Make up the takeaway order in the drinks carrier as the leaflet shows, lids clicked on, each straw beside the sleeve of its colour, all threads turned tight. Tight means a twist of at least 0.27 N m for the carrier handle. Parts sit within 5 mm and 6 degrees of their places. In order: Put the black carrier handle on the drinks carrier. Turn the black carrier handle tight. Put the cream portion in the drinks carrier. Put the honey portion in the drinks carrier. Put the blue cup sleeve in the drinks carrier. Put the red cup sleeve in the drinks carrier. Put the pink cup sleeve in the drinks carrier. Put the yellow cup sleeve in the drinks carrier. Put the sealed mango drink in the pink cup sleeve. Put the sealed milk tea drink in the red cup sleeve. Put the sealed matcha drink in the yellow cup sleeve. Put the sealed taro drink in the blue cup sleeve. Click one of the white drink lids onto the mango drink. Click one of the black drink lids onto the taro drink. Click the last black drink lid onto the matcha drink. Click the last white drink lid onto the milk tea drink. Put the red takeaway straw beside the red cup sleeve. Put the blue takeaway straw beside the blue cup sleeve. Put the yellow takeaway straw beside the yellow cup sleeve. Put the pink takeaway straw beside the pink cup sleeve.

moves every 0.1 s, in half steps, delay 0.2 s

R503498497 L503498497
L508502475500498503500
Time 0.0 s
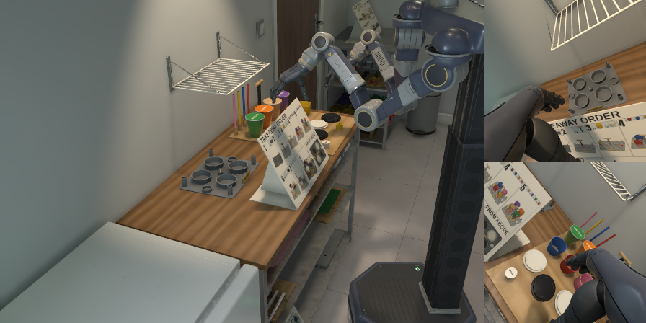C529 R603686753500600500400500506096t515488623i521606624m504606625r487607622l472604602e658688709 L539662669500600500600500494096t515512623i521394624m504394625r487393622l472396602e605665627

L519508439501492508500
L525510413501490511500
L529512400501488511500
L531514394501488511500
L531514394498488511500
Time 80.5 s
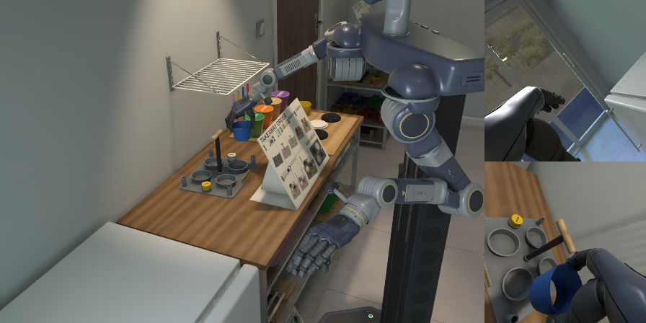C529 R493703698496598520402500482071t515505625i523591625m506591626r490543556l478542551e588615690 L532680457461587469568550554096t515512623i521394624m504394625r487393622l472396602e637677515

R500494473
R497486442500502500500
R501474422500500500500
R509470408500496500500
R502478403
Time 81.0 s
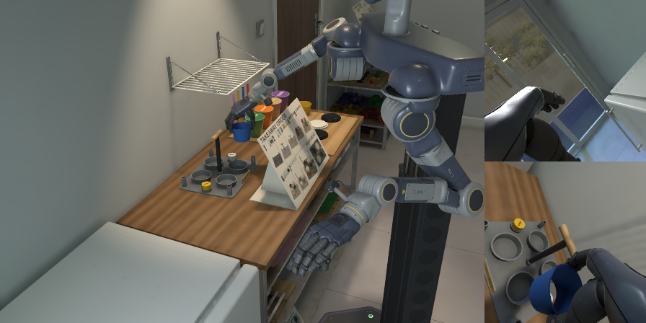C529 R493702693496598520402500482071t515505625i523591625m506591626r490543556l478542551e585609690 L532679458461587469568550553096t515512623i521394624m504394625r487393622l472396602e637677515

R491488404499504498500
R467506420500516500500
R445524434501528502500
R436536448501534502500
R434542462500536500500e417588480
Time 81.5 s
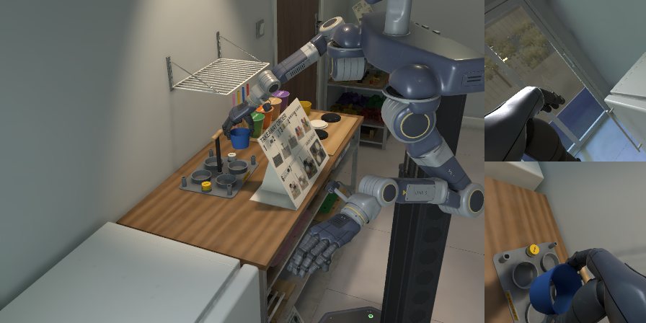C529 R490698668497598520401500486071t515505625i523591625m506591626r490543556l478542551e582614690 L532680457461587469568550553096t515512623i521394624m504394625r487393622l472396602e637677515

R434546469500536500500e411570472
R436546475501534502500e415562464
R438546481501534502500e420556457
R440546487500534500500e421548452
R442546493500534500500e427538450
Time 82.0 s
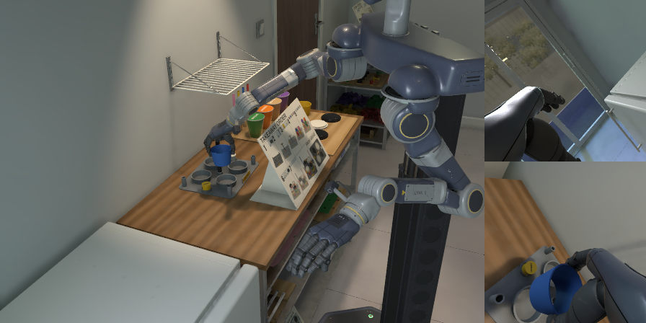C529 R472710657504598520402500519071t515505625i523591625m506591626r490543556l478542551e559638684 L532680457461587469568550553096t515512623i521394624m504394625r487393622l472396602e637677515

R444542499501536502500
R452534513501536502500
R462526526501534502500
R471514544501534502500
R479504558500534500500
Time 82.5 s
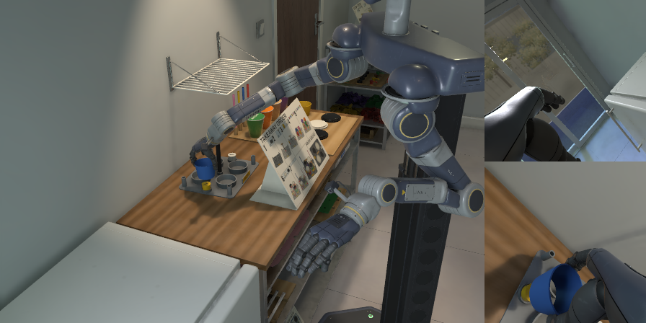C529 R456723657511598517414501551071t515505625i523591625m506591626r490543556l478542551e540648670 L532680457461587469568550553096t515512623i521394624m504394625r487393622l472396602e638677515

R484500562500534500500e469492478
R488504557501534502500e469494476
R491516542501530502500e469502468
R496526525501524502500
R498518511503512500500
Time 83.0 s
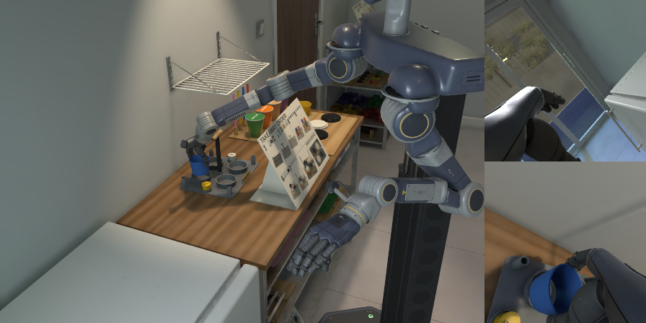C529 R450726672516598513436501577071t515505625i523591625m506591626r490543556l478542551e531649663 L532680457461587469568550553096t515512623i521394624m504394625r487393622l472396602e638677515

hold
R502498499500500500500
hold
hold
R503502498507500500500
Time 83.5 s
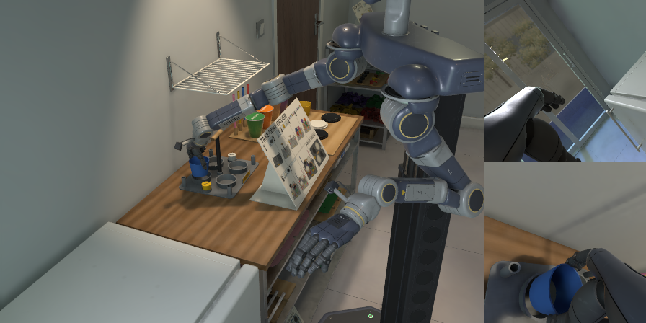C529 R449730675518598511445500583071t515505625i523591625m506591626r490543556l478542551e528650658 L532680457461587469568550553096t515512623i521394624m504394625r487393622l472396602e638677515

R506508495512500499500
R506522495508500497500
R503534498
R502530499
R502516499501500502500
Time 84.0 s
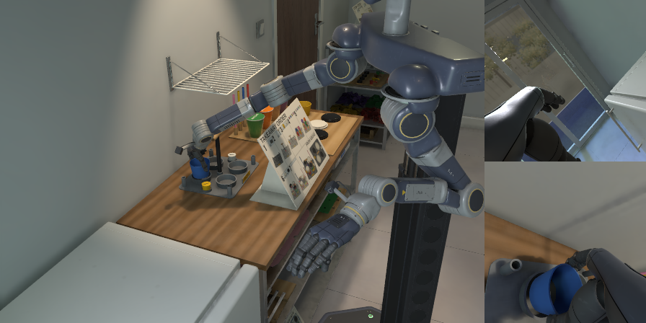C529 R449733675519597516445497583071t515505625i523591625m506591626r490543556l478542551e526651655 L532680457461587469568550553096t515512623i521394624m504394625r487393622l472396602e638677515

R502504499
R504500499
hold
hold
R502498499t501509500i500495501m500496500
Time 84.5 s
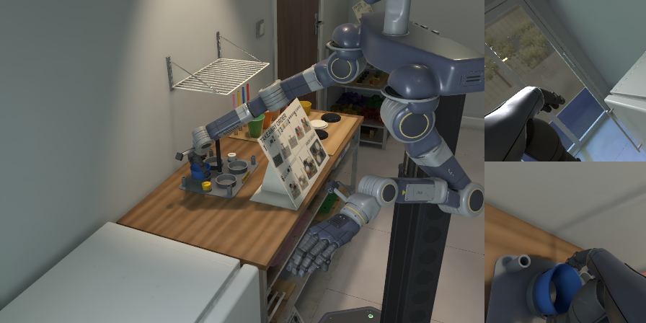C529 R449737675519597517445496583071t515505625i523591625m506591626r490543556l478542551e525653651 L532680457461587469568550553096t515512623i521394624m504394625r487393622l472396602e638677515

Rt500503500i500498500m500499500
Rt500499500i500501500m500501500
Rt500498500i500502500m500502500
Rt500497500i500503500m500503500
Rt500496500i500504500m500504500
Rt500487499i500508500m500511500r500498504l500498504
Ri500506500r500499504l500499503
Rr500498507l501498506
